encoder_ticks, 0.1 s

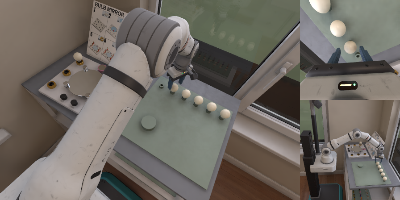R joints -3 55 73 0 52 -64, 727 34 79, 1 0 -100, -92 39 -1, 61. Torso joints 480. Base. Camera 205 -106 671, 50 26 -82, 56 -82 8
2015,2673,2877,2048,2635,1315,61,480,0,0,2048

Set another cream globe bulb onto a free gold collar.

2015,2687,2880,2048,2618,1316,61,480,0,0,2048
